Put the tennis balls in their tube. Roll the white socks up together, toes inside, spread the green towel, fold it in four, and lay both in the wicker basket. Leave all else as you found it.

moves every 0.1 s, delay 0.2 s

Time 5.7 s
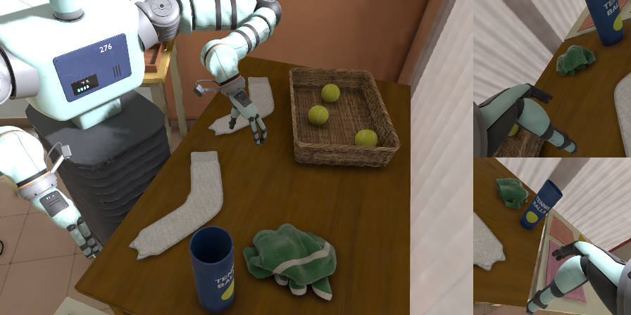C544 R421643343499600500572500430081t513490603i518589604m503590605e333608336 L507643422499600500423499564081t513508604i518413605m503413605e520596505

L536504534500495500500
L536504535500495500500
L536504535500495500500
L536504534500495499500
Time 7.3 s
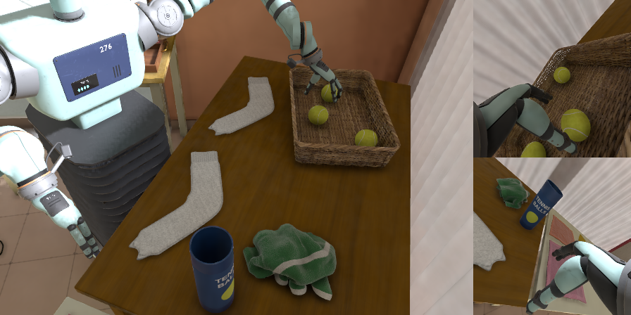C544 R421643343499600500572500430081t513490603i518589604m503590605e333608336 L568653478499600500408499539081t513508604i518413605m503413605e502574536

hold
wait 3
L498497500
hold
hold
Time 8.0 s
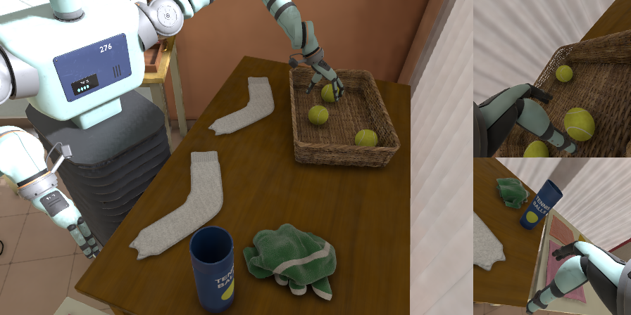C544 R421643343499600500572500430081t513490603i518589604m503590605e333608336 L569652479500600500408500539081t513508604i518413605m503413605e502574536

hold
L499507500t500497501i500501500
L499516499t500492502i500503501m500502500
L499523499t500498501i500501500
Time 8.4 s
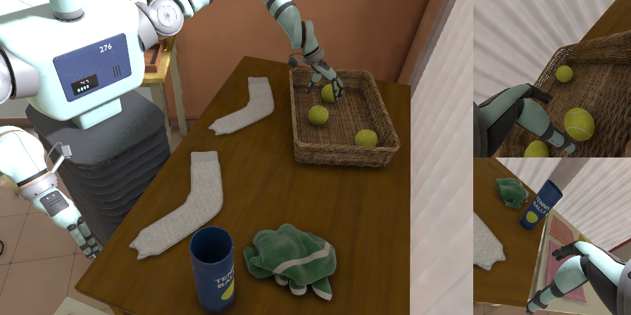C544 R421643343499600500572500430081t513490603i518589604m503590605e333608336 L569652479500600500408500539081t513508604i518413605m503413605e502574536

L499528499t500497501m500501500
L499529499t500493501i500502500m500502500
L499529499t500487502i500504501m500504501
L499524499t500488502i500504501
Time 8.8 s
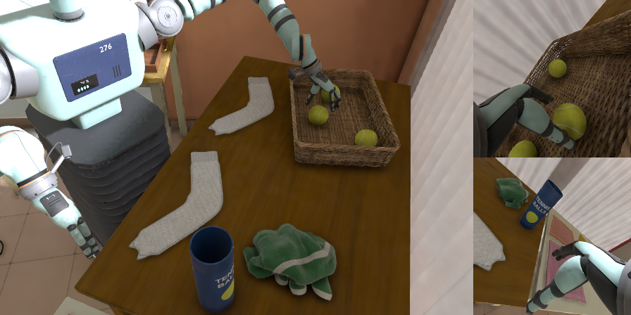C544 R421643343499600500572500430081t513490603i518589604m503590605e333608336 L569664478500600500408500539075t513504605i518418606m503414605e505580535

L499519499t500492500m500503500
L499512500i500505501
Lt501494500
Lt501496500i499505501
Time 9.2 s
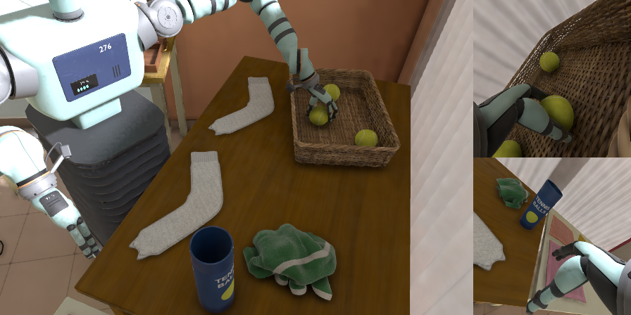C544 R421643343499600500572500430081t513490603i518589604m503590605e333608336 L569673477500600500408500539066t512497606i518418607m504418606e507588533

Lt501500500i499503500m500499500
hold
Lt500494500i500506501m500501500
L498501502t500492501i500506501
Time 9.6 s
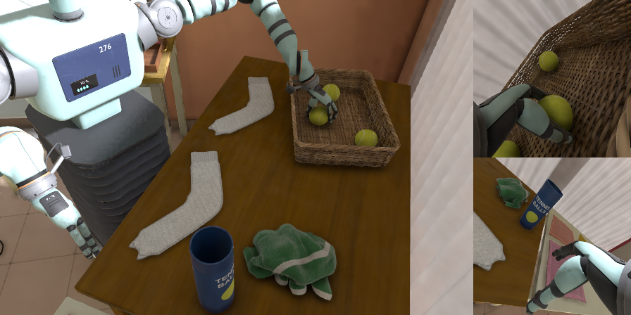C544 R421644343499600500572500430081t513490603i518589604m503590605e333608336 L569674477500600500408500539067t513498606i517419607m504418606e507589533

Lt500491501
hold
hold
L498489500
L497474499
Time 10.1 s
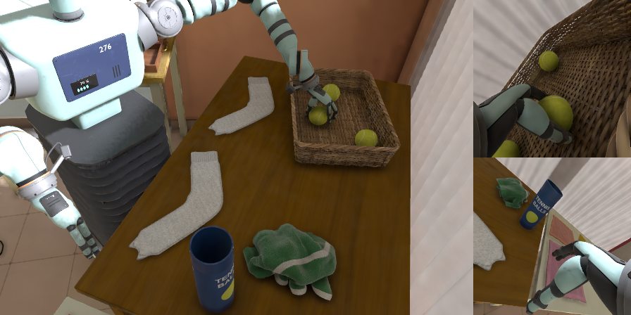C544 R421643343499600500572500430081t513490603i518589604m503590605e333608336 L569674477500600500408500539066t513498606i518420607m504419606e507589533

L497458496
L495449492499501500500
L489448483499503500500
L484454474499505500500
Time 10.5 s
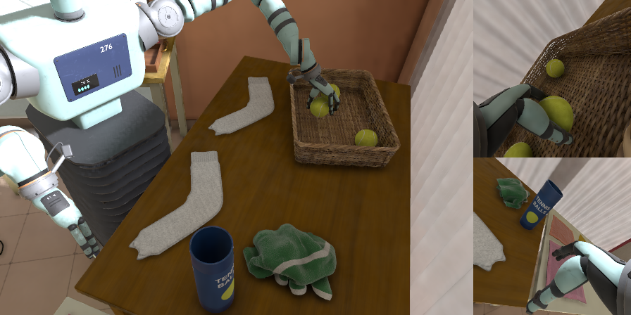C544 R421643343499600500572500430081t513490603i518589604m503590605e333608336 L568662476500600500408500539066t513498606i518421607m504420606e506582534

L479465464498507499500
L476476457497509499500
L474482455497510499500
L474483454497510498500
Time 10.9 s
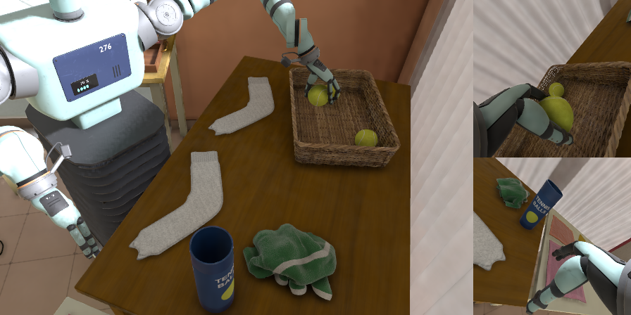C544 R421643343499600500572500430081t513490603i518589604m503590605e333608336 L561644463501600498412502547066t513498606i518421607m504420606e503574535

L473483454497510498500e514513485
L473484454497510498500
L473484454497511498500
L474484454497511499500
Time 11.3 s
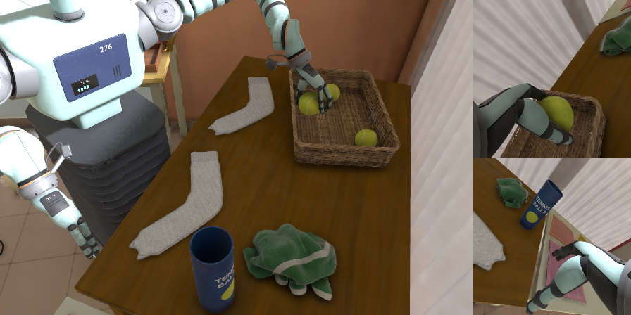C544 R421643343499600500572500430081t513490603i518589604m503590605e333608336 L550637443503600493420507559066t513498606i518421607m504420606e508579530

L473484454497510499500
L473485454497510499500
L474485455497510498500
L474484455497510498500
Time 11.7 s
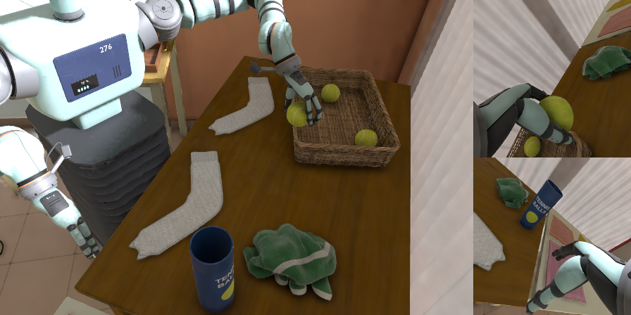C544 R421643343499600500572500430081t513490603i518589604m503590605e333608336 L538631422504599489430511571066t513498606i518421607m504420606e515587520

L473484455497510498500
L473484454496511498500
L474484454496511499500
L474484455497510499500
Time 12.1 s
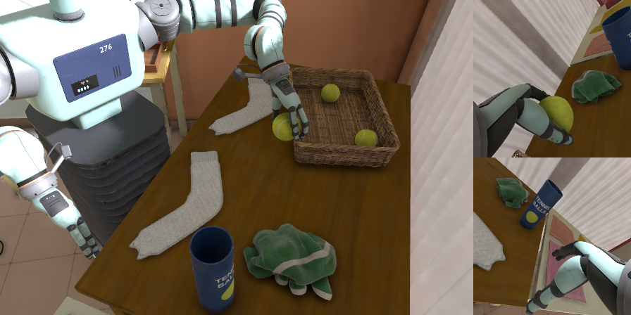C544 R421643343499600500572500430081t513490603i518589604m503590605e333608336 L527625401505599485442515580066t513498606i518421607m504420606e521593503

L474484455497510498500
L474484455496510498500
L474484455496510498500
L474484455497510498500
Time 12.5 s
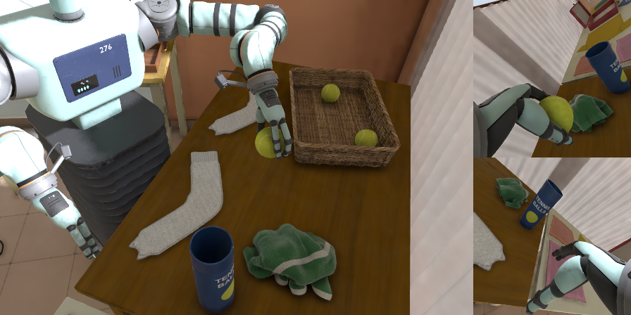C544 R421643343499600500572500430081t513490603i518589604m503590605e333608336 L516619380504598480456520588066t513498606i518421607m504420606e522595483

L474486455497510498500
L474488454496511498500
L474490454495513498500
L474493454495514498500
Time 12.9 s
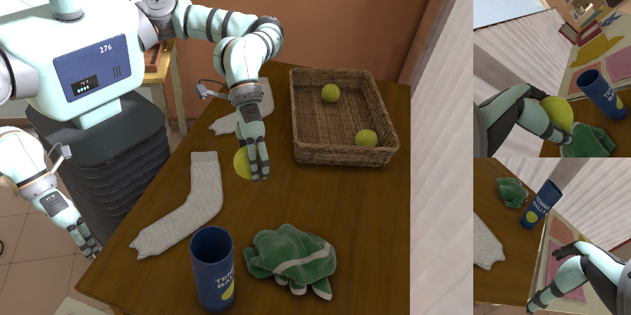C544 R421643343499600500572500430081t513490603i518589604m503590605e333608336 L504613360503597476471524593066t513498606i518421607m504420606e518595463

L474498454495515498500
L476501456495516498500
L481501464495514498500
L486501475495510498500
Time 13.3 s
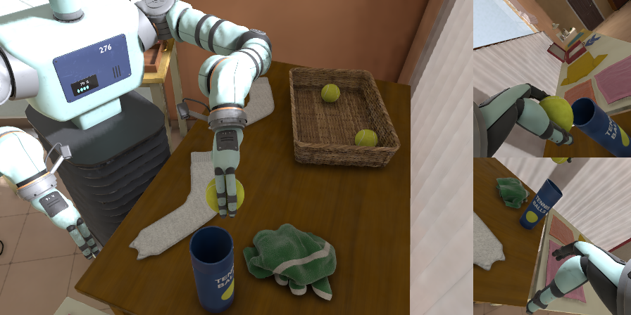C544 R421643343499600500572500430081t513490603i518589604m503590605e333608336 L492611338500595470493530595066t513498606i518421607m504420606e509596445

L493500488497505499500
hold
L501498502
L501498502499500500500
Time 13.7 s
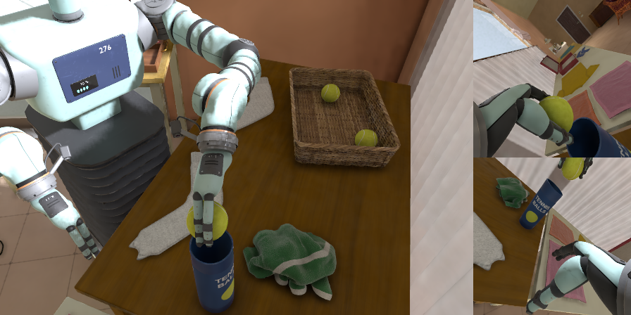C544 R421644342499600500572500430081t513490603i518589604m503590605e333608336 L487612328498594466506534594066t513498606i518421607m504420606e501597436

hold
L500499502
L500505502
L501511502
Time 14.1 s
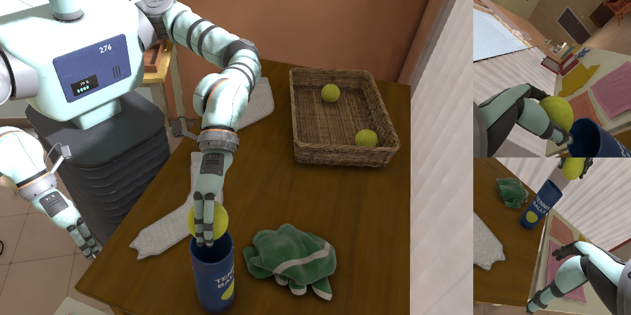C544 R421643343499600500572500430081t513490603i518589604m503590605e333608336 L487612328498594465506535594066t513498606i518421607m504420606e501597436

L501516503
L500518503
L500516502t502490500i499504500m500501500e500507501
L500514502
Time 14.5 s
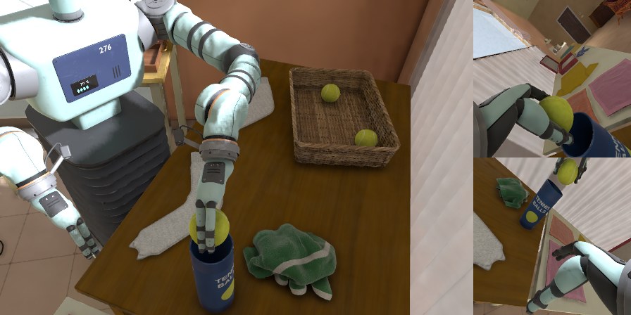C544 R421644343499600500572500430081t513490603i518589604m503590605e333608336 L487618328498594465506535594066t513498606i518421607m504420606e501600436

L500507503
hold
hold
Lt499490501i500504500
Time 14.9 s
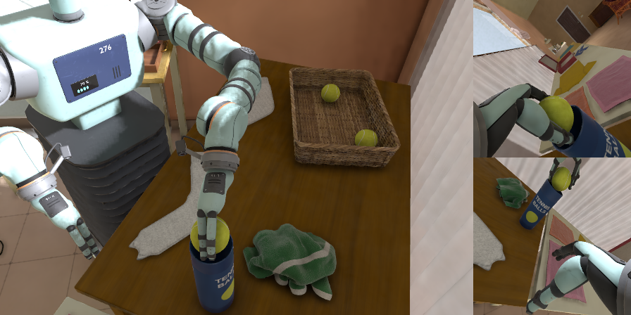C544 R421643343499600500572500430081t513490603i518589604m503590605e333608336 L487623329498594465506535594065t514498605i517421607m504420606e502603437

hold
hold
L501498502
L501498503
hold
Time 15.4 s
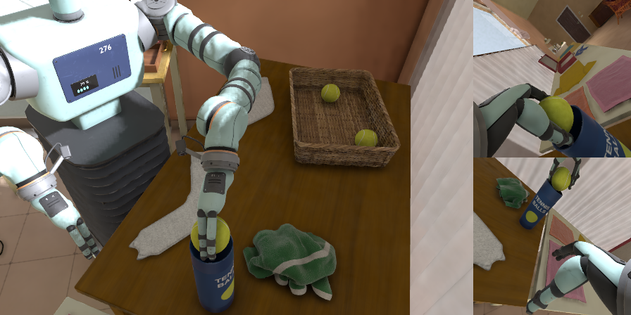C544 R421644343499600500572500430081t513490603i518589604m503590605e333608336 L487623329498594465506535594065t513498605i517421607m504420606e502603437

hold
hold
Lt501494500i500502500
Lt500499500i500500501
Lt500501500i500499500m500499500
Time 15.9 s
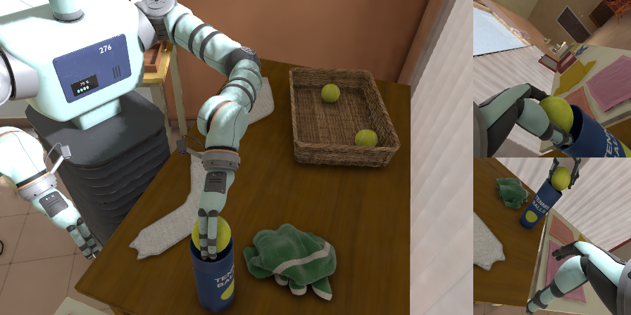C544 R421643343499600500572500430081t513490603i518589604m503590605e333608336 L488623329498594465506535594065t512498605i517421607m504420606e502603438

Lt500502500i500498499m500498500
Lt500502501m500497500
Lt500503500m500496500
hold
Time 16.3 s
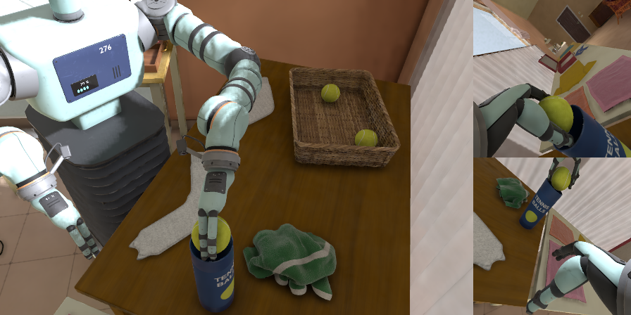C544 R421644343499600500572500430081t513490603i518589604m503590605e333608336 L488623329498594465506535594069t512500605i517419607m504420606e502603438

hold
hold
hold
Li500497499
